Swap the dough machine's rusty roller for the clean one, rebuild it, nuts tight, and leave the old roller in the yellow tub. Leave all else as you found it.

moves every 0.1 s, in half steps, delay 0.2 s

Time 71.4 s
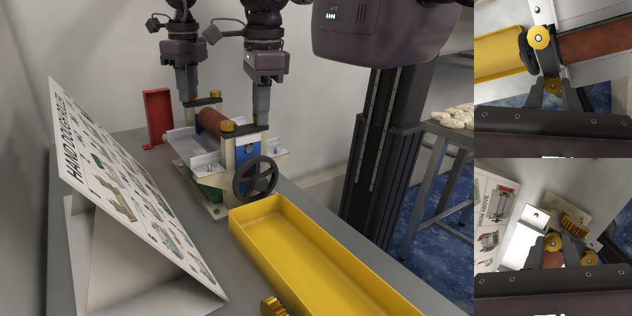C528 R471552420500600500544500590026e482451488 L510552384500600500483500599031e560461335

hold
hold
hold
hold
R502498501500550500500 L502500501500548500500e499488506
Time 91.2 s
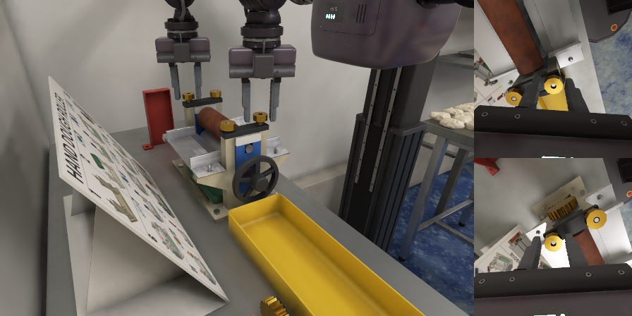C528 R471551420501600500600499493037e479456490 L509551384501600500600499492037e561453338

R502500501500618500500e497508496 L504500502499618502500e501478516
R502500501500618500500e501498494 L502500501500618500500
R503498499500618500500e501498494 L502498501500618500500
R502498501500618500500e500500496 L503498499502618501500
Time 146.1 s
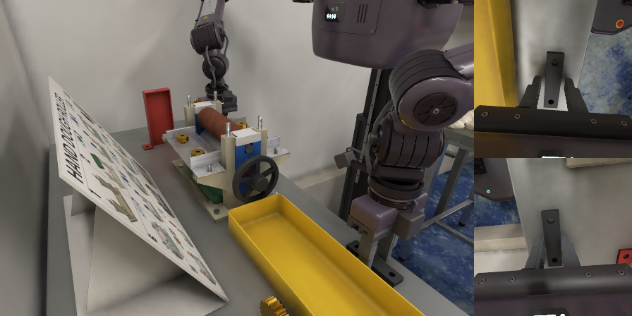C528 R484597468500600500412500453027e485490532 L554597340500600500588500548041e614490317

hold
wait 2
R501492503 L502492501
R501486503 L502484501
R502480501 L502478501
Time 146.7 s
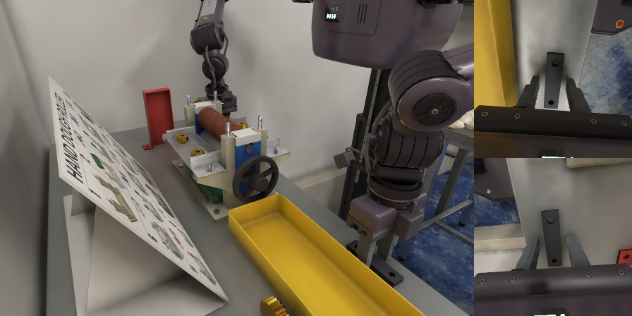C528 R484597468500600500412500453041e485490532 L554597340500600500588500548041e614490317

R502474501 L501474503
R502462501 L495462506500504500500
R502452496500496500500 L487448514500510500500
R501436489500490500500 L470438530500524500500
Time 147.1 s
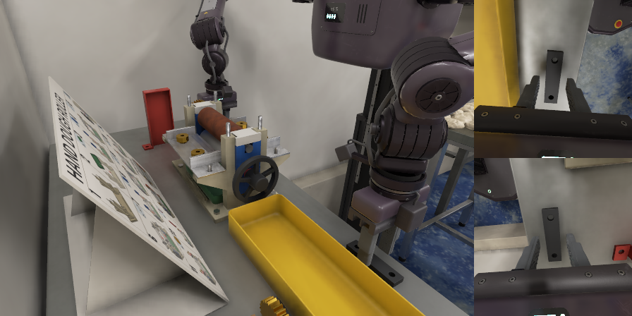C528 R484593468500600500412500453041e486489534 L554593340500600500588500548041e616490318

R501424483500484500500 L457432544500538500503
R501420474500476500500 L447432552500548500500e426464492
R502420468500466500503 L443436555500554500500e415458498
R503424457500454500500e481446460 L442438557500560500500e411444507
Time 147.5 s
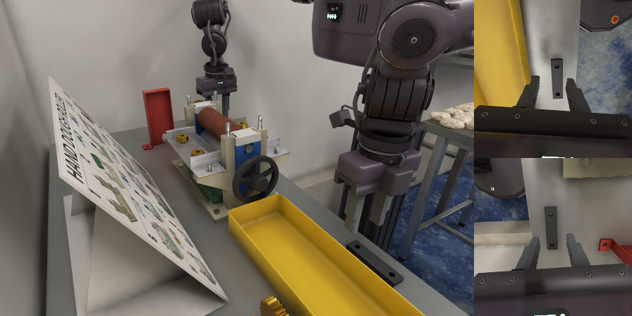C528 R484580466500600500415500447041e487485535 L548580346500600500595500532041e611486317

R503428451500444500500e483424448 L445438556500562500500e413428516
R503430446500434500500e488414441 L446438554500564500500e420428524
R503434442500428500500e491428438 L445438556500564500500e425428533
R503438437500422500500e494438438 L446438554500564500500e431434538
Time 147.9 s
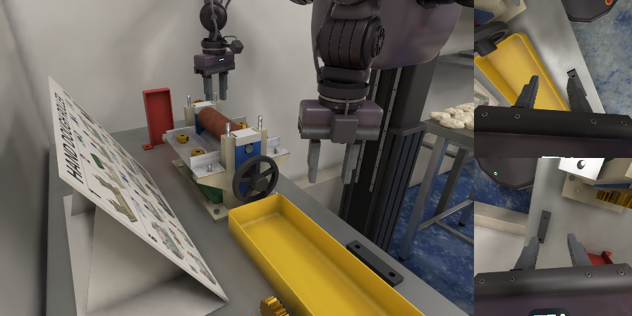C528 R484563457500600500438500421044e483474527 L535566358500600500599500487044e592474318

R504440435500418500500e500434434 L445438556502564501500e439446540
R503446433500418500500e503442433 L444440558502560501500e442452543
R504452431498420499500e503456433 L445442556500556500500e445442556
R505472438498432499500 L447456552500550500500e449450556
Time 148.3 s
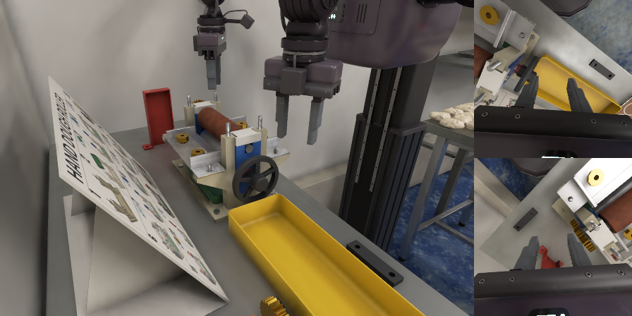C528 R484549443500600500492500400044e483458514 L523552370500600500581500442044e577460326

R503492451500450500500 L454474547500542500500e454472547
R502512468500470500500 L469500534502528501500
R503522484498486499500 L485520517502512501500
R503518495 L496518505500504500500
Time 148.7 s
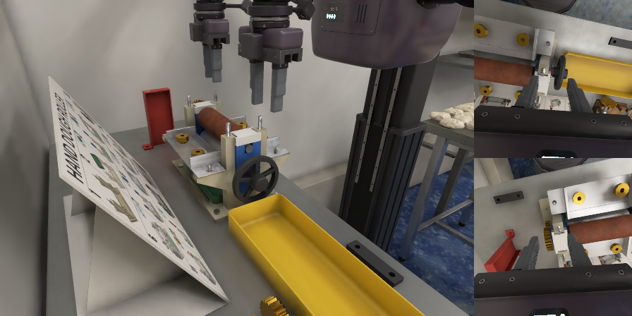C528 R485543430500600500542500409044e483451500 L511543381500600499553499415044e566449338

R502506501499500502500
hold
hold
hold
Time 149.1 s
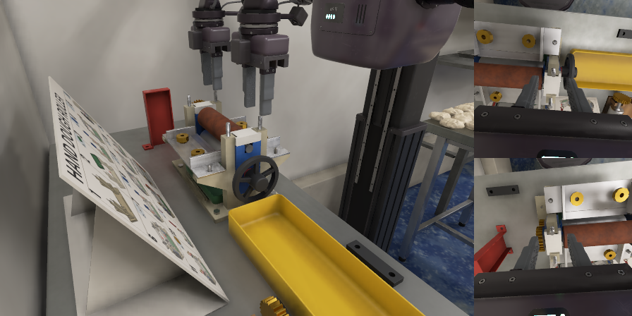C528 R484546427501600500548500412044e482452498 L508546383501600499548499412044e562450339

L502500501
R502508501 L502506501
R502524501 L502516501
R503536499 L503526499502500501500
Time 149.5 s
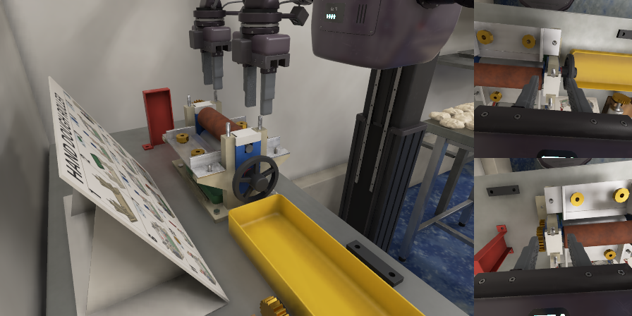C528 R484546427500600500548500412044e482452498 L508546384500600500548499412044e563451339

R503540499 L503532499
R502534501 L503532499
R502524501 L504528502
R504514502500500500479 L504522502
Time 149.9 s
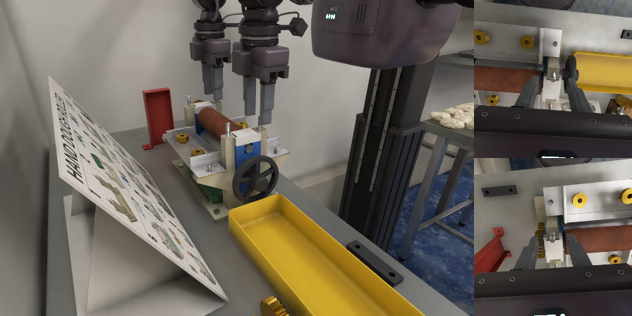C528 R484553427500600500548500412044e480455496 L508551383500600500548500412044e561453338

R504506502 L504514502
L502508501500500500479
R502500501 L502504501
hold
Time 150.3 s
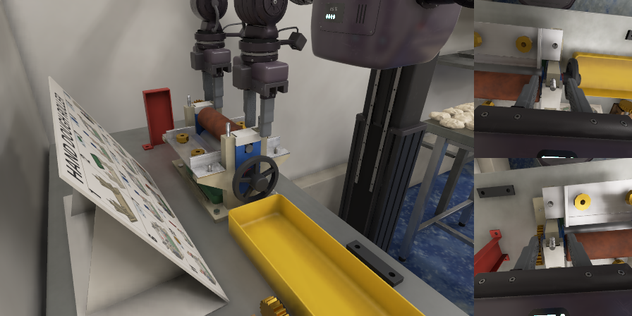C528 R484557427500600500548500412041e479457495 L508557384500600500548500412044e559456338

hold
hold
R502500501500500500490
hold
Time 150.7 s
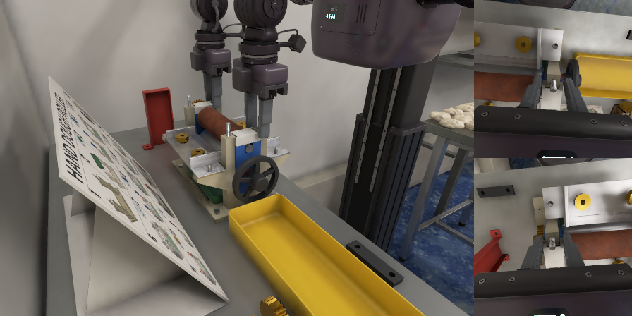C528 R484557427500600500548500412031e479457495 L508557384500600500548500412031e559456338

hold
L502500501499500502490
hold
L502498501500500500500
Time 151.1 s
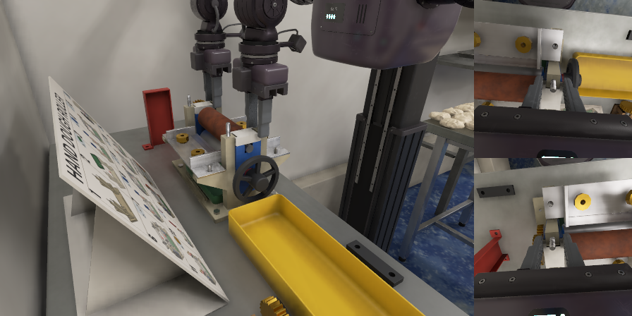C528 R484557427500600500548500412031e479457495 L508557384500600500548500412031e559456338

hold
hold
hold
R504488502 L502488501
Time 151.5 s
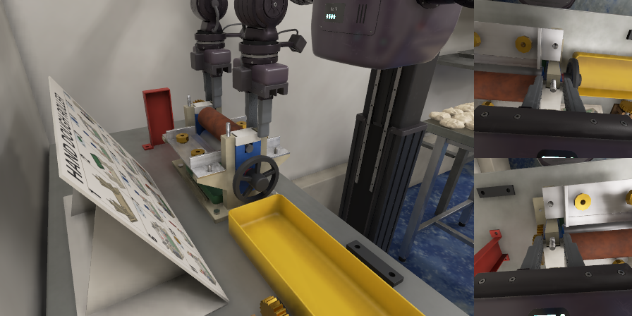C528 R484557427500600500548500412031e479457495 L508557384500600500548500412031e559456338

R504476502 L502476501
R503464499e509480504 L504464502e511478505
R503454499e513476506 L504456500
R502446501e513476510 L504448500
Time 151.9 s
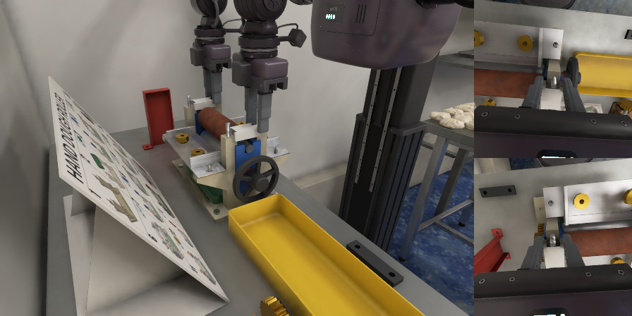C528 R484554427500600500548500412031e480456496 L508554384500600500548500412031e560455338

R501446503500502500500 L504446500500498500500
R497460512500516500500 L513456495500486500500
R492480527500536500500 L526474486500468500500
R485508542500564500500 L546506477500442500500
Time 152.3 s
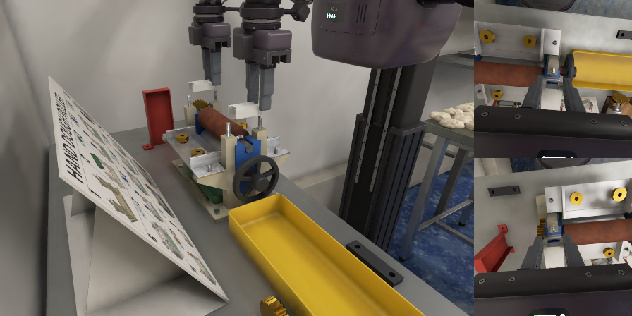C528 R484543428500600499546499411031e483451499 L509543383500600500549500413031e564450339

R480534552502586501500e491532542 L560536471500418500500
R480550557502598501500e491538542 L564558468500404500500
R480556557500604500500e493544543 L564568466501398498500
R481568555500602500500e492548540 L564576468501400498500
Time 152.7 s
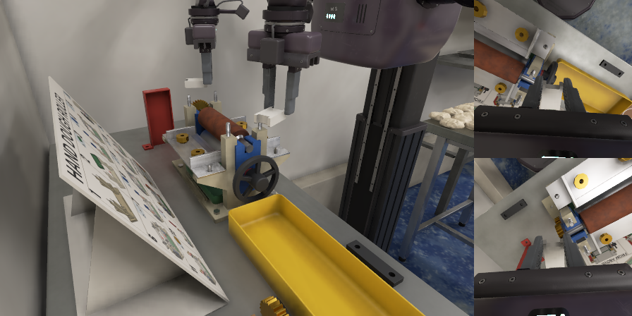C528 R480547437500600500494500400031e482455507 L519547378499600500585501447031e572453332

R482580553500594500500e493552534 L562582472498406499500
R485592546500578500500e492552523 L553588476498420499500
R487598536500558500500e489556510 L545594479500438500500
R491602524500538500500e486568507 L534598483500456500500
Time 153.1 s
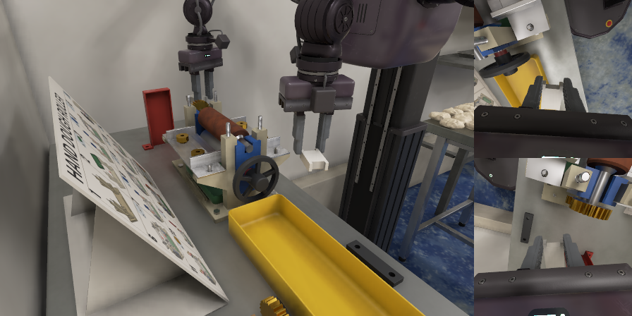C528 R476563449501600500428500430031e481465517 L532564371500600500598500518031e579465323

R494600517500524500500e486578502 L524598487500470500500e499574488
R499588511499512502500e489562495 L514586493499484502500e492566494
R502568505499504502500 L510568498499494502500e493550497
R502542501 L504542500e496538498
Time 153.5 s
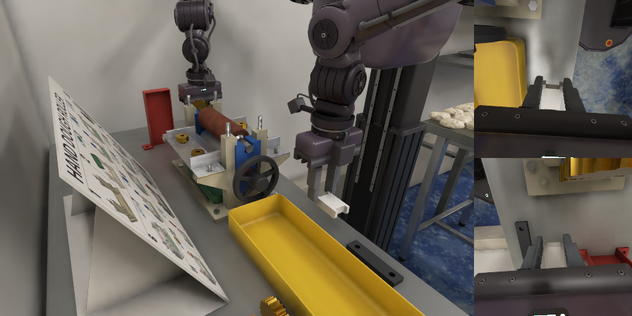C528 R474586454501600500412501452031e478480519 L539586368501600500588499547031e581479319

R502522501 L502522501e498526499
R502510501 L502510501
R502506501500500500513e499512497 L502506501500500500513e497502501
Re499514497 Le496502500
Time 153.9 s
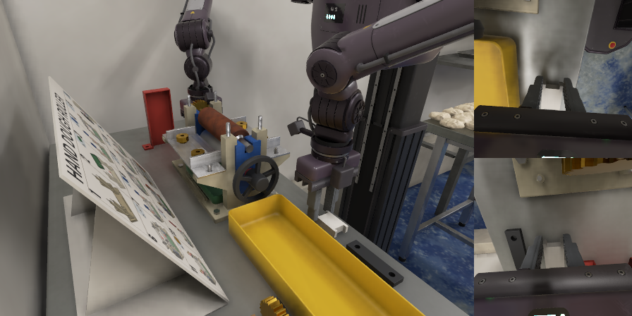C528 R474595455500600500412500452031e477486518 L539595368500600500588500548031e581488319

R502502501 L500502500
hold
hold
hold
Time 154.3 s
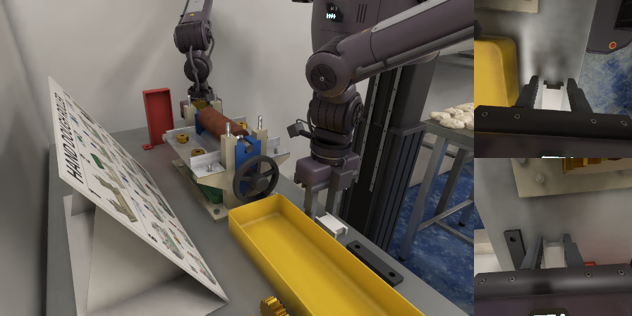C528 R474596455501600500412500452032e477487518 L539596368500600500588500548044e580488319

hold
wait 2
R502482501 L504492502
R502466501 L502484501
R502462501 L502478501
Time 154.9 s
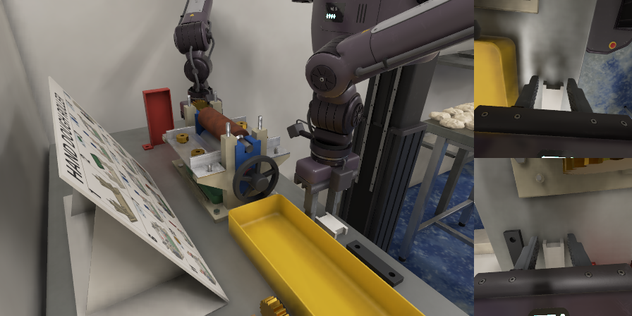C528 R474596455501600500412500452044e477488518 L539596368500600500588500548044e580488319

R503466499 L502474501
R502464501 L502460501
R502464501 L499442502500500500503
R502474501500502500500 L496424505
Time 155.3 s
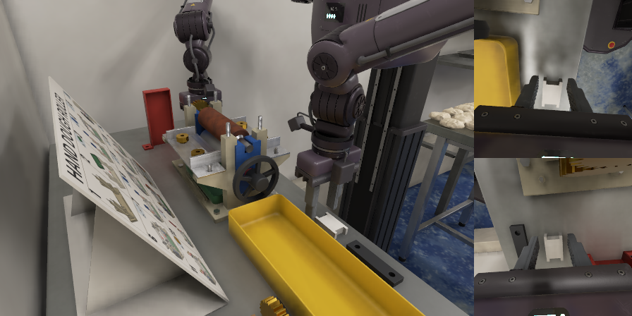C528 R474589454501600500412500452044e478485520 L539591368500600500588500548044e582486319

R504488500 L492410507500500500506
R503500499 L486404511e498438510
R502508501 L480404519500500500507e484422521
L469410528e473416529
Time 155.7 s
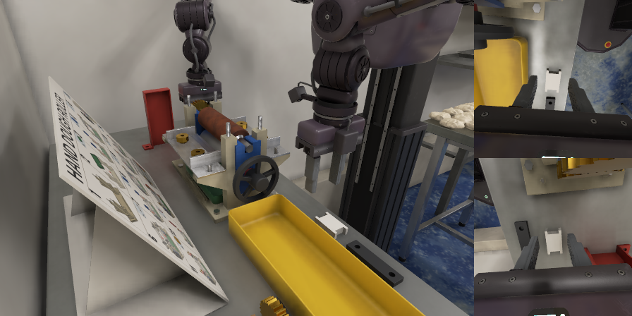C528 R474583454501600500412500453044e479483522 L538575368500600500588500548050e585480318

R502502501 L458416533501500498509e463426536
L447428542e452428546
L439442549500500500500e441442550
L431456554e430464551
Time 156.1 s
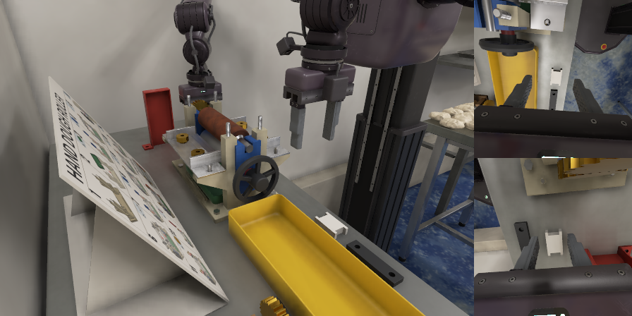C528 R474584454501600500412500453044e479484521 L531555374500600500588500548066e580462324

L427470556e424480553
L424484559e423488556
L421490560
L423492561
